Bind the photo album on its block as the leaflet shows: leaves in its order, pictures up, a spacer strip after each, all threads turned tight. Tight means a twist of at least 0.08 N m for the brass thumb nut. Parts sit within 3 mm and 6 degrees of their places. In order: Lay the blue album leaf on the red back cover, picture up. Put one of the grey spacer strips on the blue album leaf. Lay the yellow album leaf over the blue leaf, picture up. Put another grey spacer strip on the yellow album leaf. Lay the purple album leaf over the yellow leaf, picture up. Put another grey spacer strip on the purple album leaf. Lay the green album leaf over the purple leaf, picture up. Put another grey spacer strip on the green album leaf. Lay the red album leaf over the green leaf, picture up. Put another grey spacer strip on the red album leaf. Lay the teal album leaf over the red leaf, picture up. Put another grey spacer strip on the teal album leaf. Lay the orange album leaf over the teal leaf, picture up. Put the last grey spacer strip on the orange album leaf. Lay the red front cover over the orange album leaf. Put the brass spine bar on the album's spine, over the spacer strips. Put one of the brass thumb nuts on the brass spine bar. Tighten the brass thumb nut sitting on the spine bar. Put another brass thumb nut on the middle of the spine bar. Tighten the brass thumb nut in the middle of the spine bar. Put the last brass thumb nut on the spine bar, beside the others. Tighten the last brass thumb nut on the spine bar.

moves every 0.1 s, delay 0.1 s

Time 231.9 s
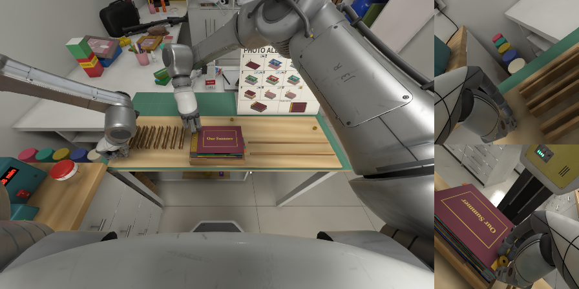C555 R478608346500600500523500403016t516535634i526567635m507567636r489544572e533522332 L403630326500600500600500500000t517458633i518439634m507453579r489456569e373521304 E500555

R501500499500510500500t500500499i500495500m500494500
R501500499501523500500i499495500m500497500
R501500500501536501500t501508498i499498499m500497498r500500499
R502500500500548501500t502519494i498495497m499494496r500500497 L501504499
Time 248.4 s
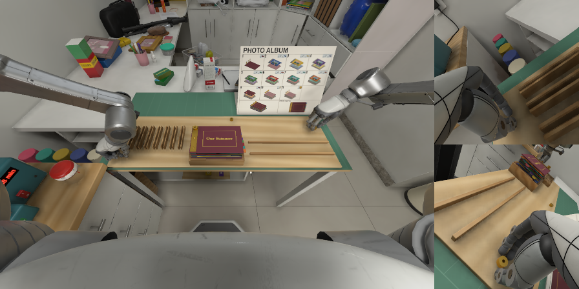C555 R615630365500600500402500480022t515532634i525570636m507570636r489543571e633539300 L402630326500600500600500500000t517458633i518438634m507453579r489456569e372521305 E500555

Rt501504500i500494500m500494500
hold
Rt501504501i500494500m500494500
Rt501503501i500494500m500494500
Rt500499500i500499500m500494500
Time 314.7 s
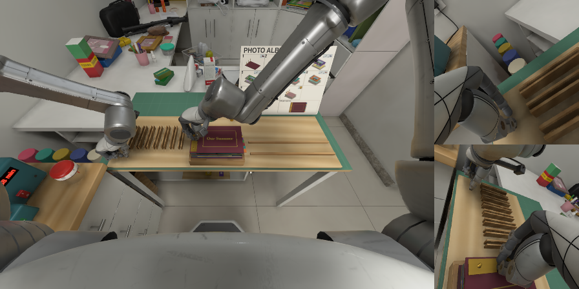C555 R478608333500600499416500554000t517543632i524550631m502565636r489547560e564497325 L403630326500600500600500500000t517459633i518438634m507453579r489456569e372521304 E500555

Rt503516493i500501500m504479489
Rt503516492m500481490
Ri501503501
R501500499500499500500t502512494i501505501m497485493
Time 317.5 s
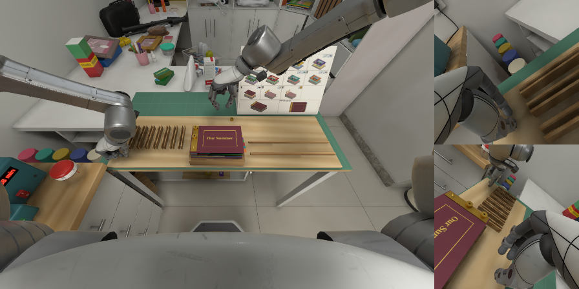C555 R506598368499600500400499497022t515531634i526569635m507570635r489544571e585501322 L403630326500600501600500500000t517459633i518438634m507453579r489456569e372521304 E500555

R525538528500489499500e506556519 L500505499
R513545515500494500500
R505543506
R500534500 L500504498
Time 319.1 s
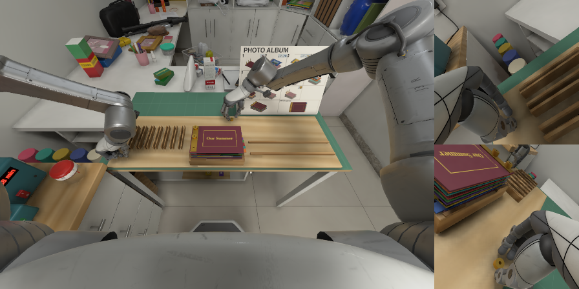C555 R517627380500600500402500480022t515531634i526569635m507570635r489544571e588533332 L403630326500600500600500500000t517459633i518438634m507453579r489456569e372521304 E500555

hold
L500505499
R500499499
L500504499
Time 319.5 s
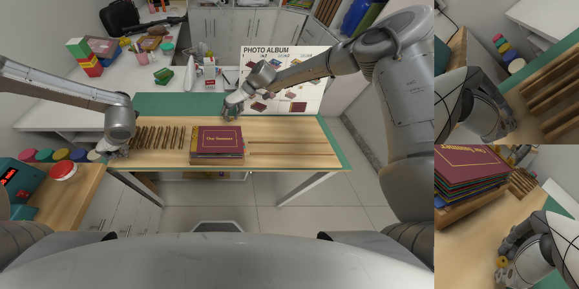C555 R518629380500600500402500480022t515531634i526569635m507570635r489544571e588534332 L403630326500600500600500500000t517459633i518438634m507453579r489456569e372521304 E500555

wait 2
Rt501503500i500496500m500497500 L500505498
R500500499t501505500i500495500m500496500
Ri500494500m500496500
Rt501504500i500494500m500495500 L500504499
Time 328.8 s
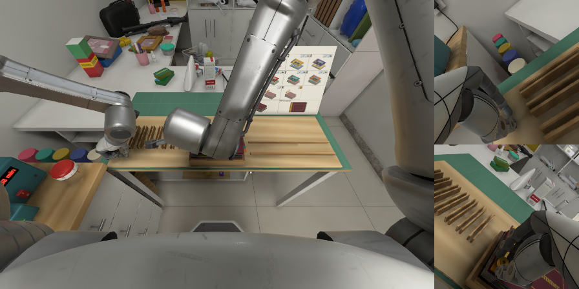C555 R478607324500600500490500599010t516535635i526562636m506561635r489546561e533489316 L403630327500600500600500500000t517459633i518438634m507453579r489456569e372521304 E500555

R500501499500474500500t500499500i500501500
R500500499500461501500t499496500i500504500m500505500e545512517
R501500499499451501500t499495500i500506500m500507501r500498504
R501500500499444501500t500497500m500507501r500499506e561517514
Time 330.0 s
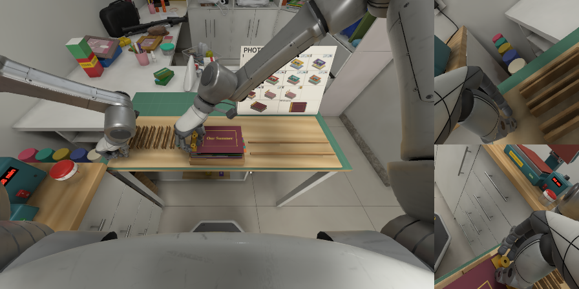C555 R478608324500600501418501442020t516533635i526569636m506569636r489544571e565504328 L403630326500600500600500500000t517459633i518438634m507453579r489456569e372521304 E500555

R498499501499442499500
R498499500499441499500
R498499499499441499500e445512499
R498499499500450499500
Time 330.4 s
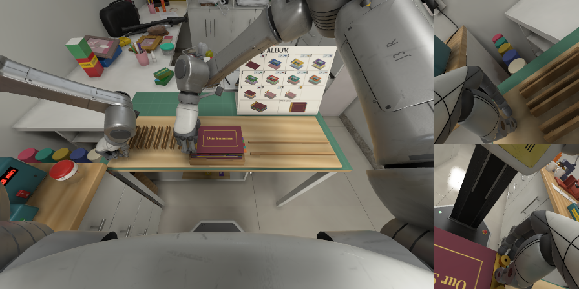C555 R478608324499600500488500401020t516533635i526569636m506569636r489544571e550512331 L403630326500600500600500500000t517459633i518438634m507453579r489456569e373521304 E500555

R499499499500471498500
Ri499500500
R500499499 L501505499
hold
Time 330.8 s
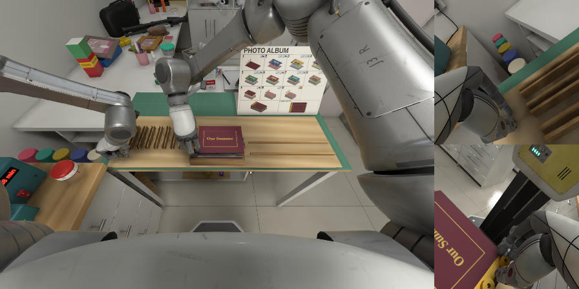C555 R478608324500600500523500403020t516533635i526569636m506569636r489544571e538514330 L403630326500600500600500500000t517459633i518438634m507453579r489456569e373521304 E500555

L500504499
hold
R500499499
R500499499
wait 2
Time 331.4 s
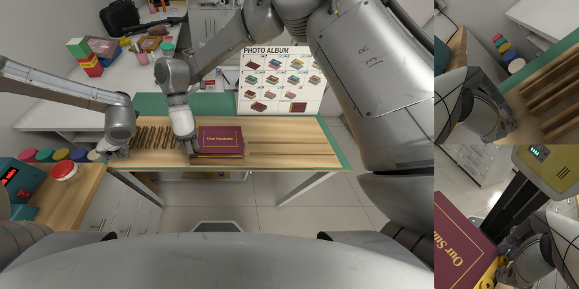C555 R477608324501600500523500403020t516533635i525569636m506569636r489544571e537514330 L403630326500600500600500500000t517459633i518438634m507453579r489456569e373521304 E500555

R500499499500501501500t500502500i500498500m500498500
R501499499500503501500t501505500i500494500m500495500
R501500499500505500500t501506500m500494500
R501500500500509500500t501506500i500494500m500494500
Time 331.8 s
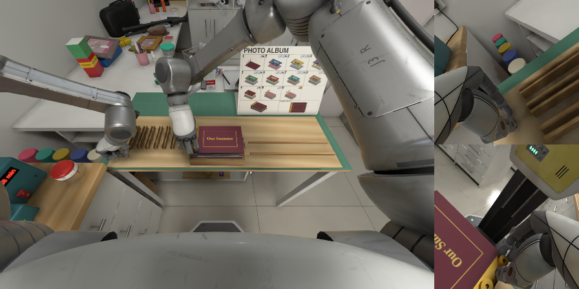C555 R477608324500600500520500402014t516535635i525566636m506566636r489544571e538514330 L403630326500600500600500500000t517459633i518438634m507453579r489456569e373521304 E500555

R501500500500521500500t500501499i500499499m500494499
R501500500500535500500t500500499m500494499
R502500500500549501500t501506498i499494498m500498498e542493502
R502499500500558501500t502514496i499491498m500497498r500500498
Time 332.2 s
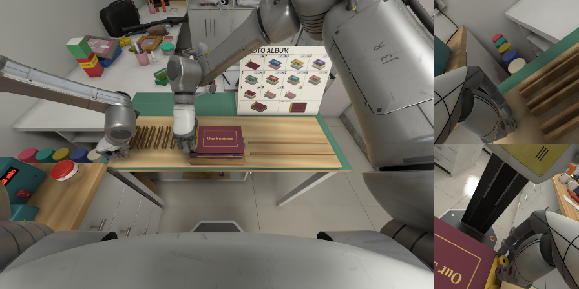C555 R477608324501600500484500401011t516536634i526565636m506561636r489544571e545513331 L403630326500600500600500500000t517459633i518438634m507453579r489456569e373521304 E500555

R502499499500562501500t502520494i498489497m500494496r500500497
R502499499500563501500t502520494
R502499498500563501500t502519494r500500497
R501499497500563501500t502519494i498489497m500496499r500500497
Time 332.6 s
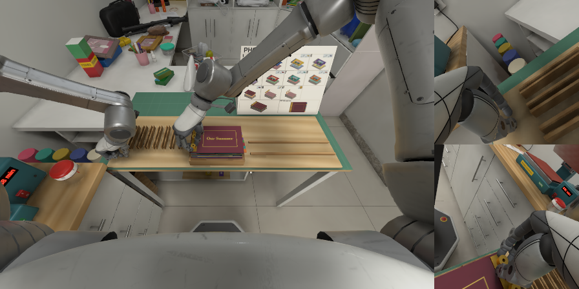C555 R477608324501600500414501449007t516538634i526564636m507559634r489544568e563506329 L403630326500600500600500500000t517459633i518438634m507453579r489456569e372521304 E500555

R500499497500563501500t502519494i498489496m500497499
R500499497501562501500t502519493r500501497
R500499497501562500500t502520493r500501497
R499499497501563500500t502520493i498491497e455483493 L500505499
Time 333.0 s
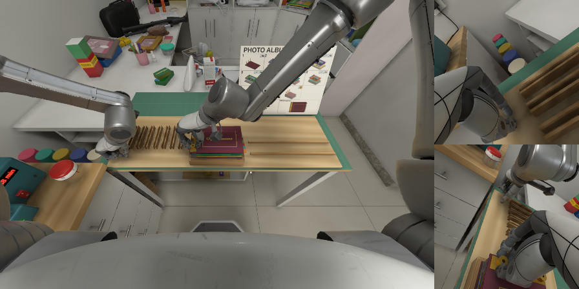C555 R478608324500600499406500534007t516537635i526563636m507559634r489545564e566498325 L402630326500600500600500500000t517459633i518438634m507453579r489456569e372521304 E500555

R498499497501563499500t502520493r500501497
R497499497501562499500t502520493e429482483
R497499498501562499500t502520493r500501498
R497499498502558499500t502520493r500501499e431487475
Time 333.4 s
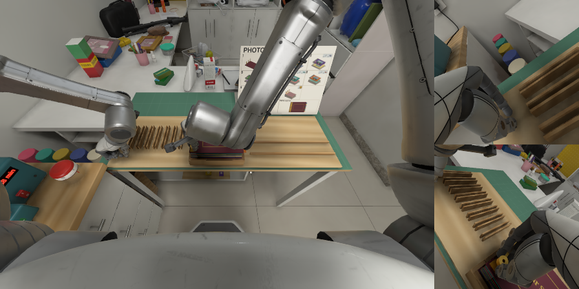C555 R478608324499600498467501595007t516537635i526563636m507559634r489546561e546492321 L402630326500600500600500500000t517459633i518438634m507453579r489456569e372521304 E500555

R497499498502538498500t502520493
Rt502520493i498490496
R497499500501503500500t502519493i498489496
R498499500t502519494
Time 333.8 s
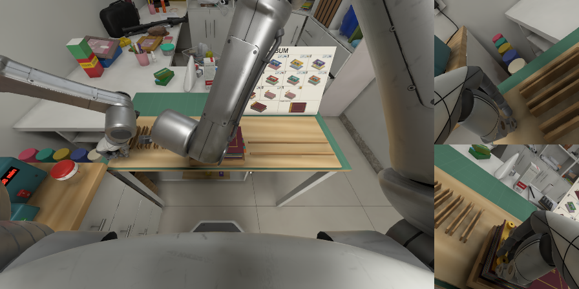C555 R478608324500600500512500599007t516538634i526564636m507559634r489547560e528489315 L403630327500600500600500500000t517459633i518438634m507453579r489456569e373521305 E500555

R497499500500500500500t502519493
R497499500t502519493
Rt502519493
R500500500500500500500t502519493m500497499
Rt502519493
Rt502519493
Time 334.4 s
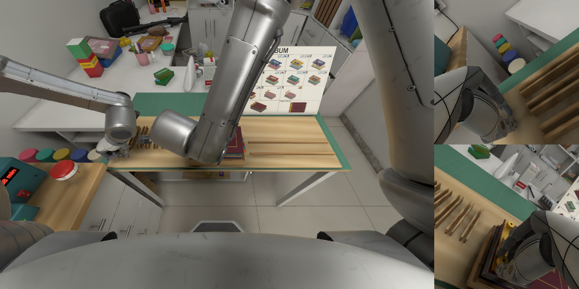C555 R478608323500600500512500599007t516538634i526564636m507559634r489547560e528489315 L403630327500600500600500500000t517459633i518438634m507453579r489456569e372521305 E500555

Rt502519493
R500500500t502519493
Rt502519493
Rt502519493
Rt502519493
Rt502518494
R499499500500499500500t501509498i499495499m500499500 L500504499
R497499500500498500500t500499500i500501500m500501500
R497499500500495500500
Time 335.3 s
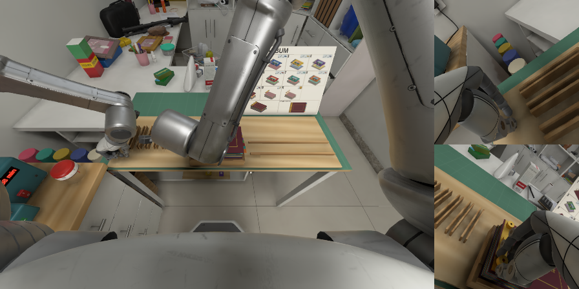C555 R478608323500600500512500599008t516538635i527564636m507560635r489547560e528489315 L403630327500600500600500500000t517459633i518438634m507453579r489456569e373521305 E500555

R497499500500493500500
R498499500500483501500t500500499i500501500m500501500
R498499500500470501500i500502500m500502500e530505513
R499499500500456501500t499496499i500505500m500507500r500499501
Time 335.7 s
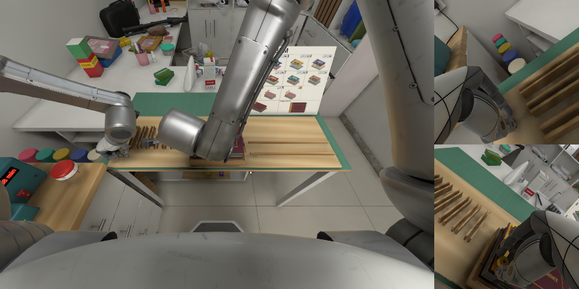C555 R478608324500600500494500600012t516535635i527565636m507561635r489547560e531489316 L403630327500600500600500500000t517459633i518438634m507453579r489456569e373521305 E500555

R500500499500445500500m500508500r500498505e562514521
R502500499500439501500i499502500m500508500r500499506e569518519
R502500499499437501500t500499500m500503500r500499506
R502500500499437501500t500501500i499499499m500499500r500499506
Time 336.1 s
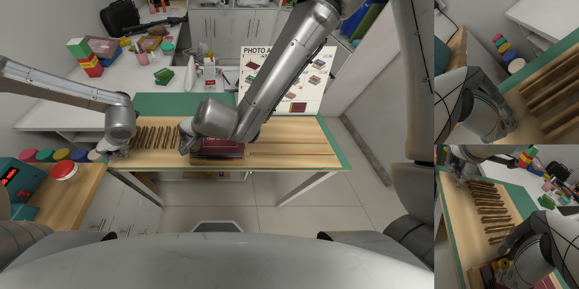C555 R477608324501600500426500568022t515531634i526569636m507570635r489545565e552493323 L403630327500600500600500500000t517459633i518438634m507453579r489456569e373521304 E500555

R502500501499437501500
R502499501499436501500r500499503
R502499501499436501500
R501499501499437500500e490526513
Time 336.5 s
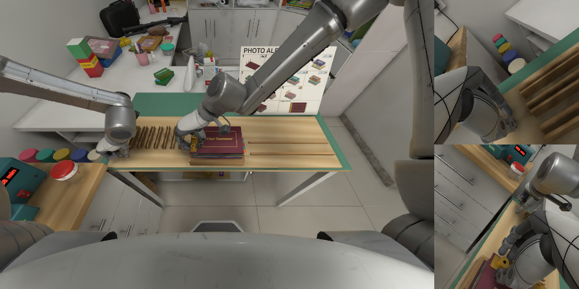C555 R477608324500600501401501485020t516532634i525568635m507568635r489544571e567500326 L403630326500600500600500500000t517459633i518438634m507453579r489456569e372521304 E500555

R500500501499437500500
R500500501499437499500
R500500500499437499500
R499499499499438499500r500500501e444515503
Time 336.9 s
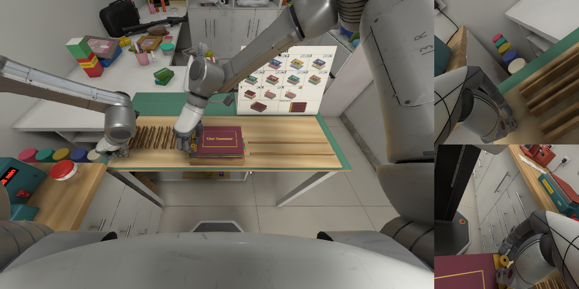C555 R478608324499600501449500414020t516532634i525568635m507568635r489543571e559510331 L403630326500600500600500500000t517459633i518438634m507453579r489456569e372521304 E500555

R499499499499437499500
R499499499500452499500
R499500499500476498500
hold
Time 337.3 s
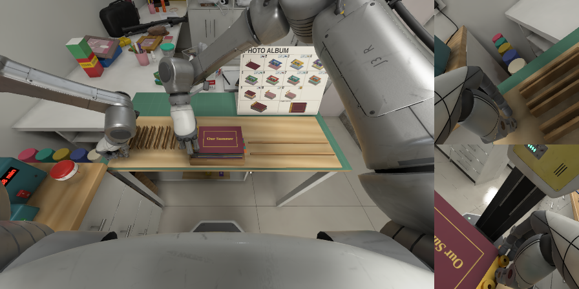C555 R478608324499600500521500402020t516532634i525568635m507568635r489543572e541514331 L403630326500600500600500500000t517459633i518438634m507453579r489456569e373521304 E500555

hold
Rt500499500i500501500
R500499499500501500500t500502500i500497500m500497500
R501499499500503500500t501504500i500496500m500496500
R501499499500505500500m500496500
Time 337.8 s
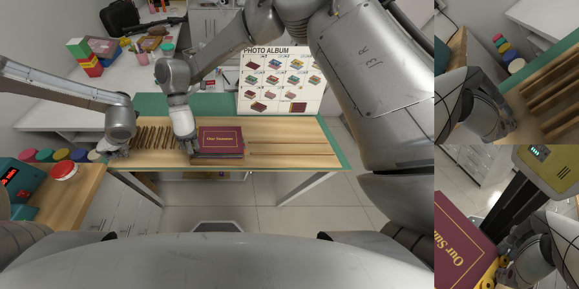C555 R477608324500600500523500403020t516532634i525568635m507568635r489543572e538514331 L403630326500600500600500500000t517459633i518438634m507453579r489456569e373521304 E500555

R501499500500509500500t501503500i500496500m500496500
R501499500500522501500t500503500i500501500m500496500
R501500500501536501500i500501500m501500500e530495503
R502500499500549500500t500499500i500498499m500499499
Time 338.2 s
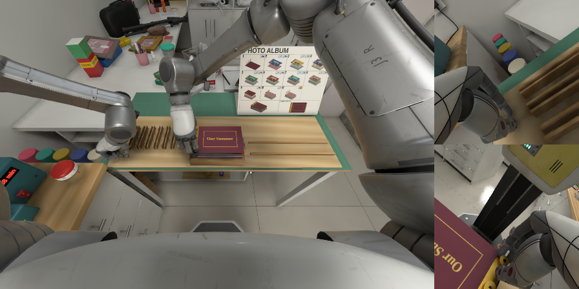C555 R478608324500600500506500400013t516536634i526565636m507564636r489543572e542514331 L403630326500600500600500500000t517459633i518438634m507453579r489456569e373521304 E500555

R502499499500557500500t500506498i499495499m500496498r500500498
R502499499500562501500t501512496i499492498m499493497r500500497
R501499499500563502500t501516495i498491498m499492497
R501498499500563502500t501515495r500500497
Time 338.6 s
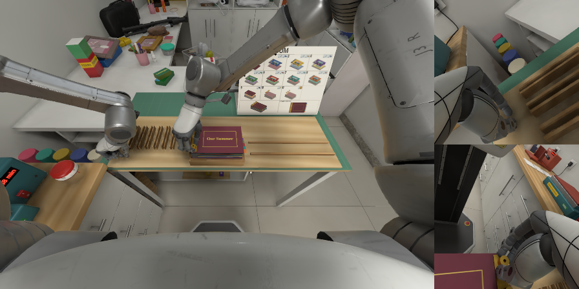C555 R478608324501600500436501423010t516537634i525564635m507563635r489544570e559509331 L403630326500600500600500500000t517459633i518438634m507453579r489456569e372521304 E500555

R501498499500563501500t501515495r500500497
R500498499501563501500t501515495i499492497r500500497
R500498499501563501500t501515495r500501497 L500505499
R500498498501563500500t501516495r500501497
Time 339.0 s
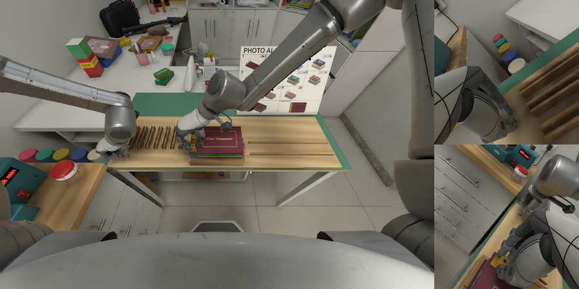C555 R478608324501600499400501502008t516537634i525563635m506561634r489544566e567500326 L403630326500600500600500500000t517459633i518438634m507453579r489456569e372521304 E500555

R500499498501563500500t501516495r500501497
R499499499501562499500t501516495r500501497e441483489
R499498499501562499500t501516495r500501497e429481481
R499498499502562499500t501516495
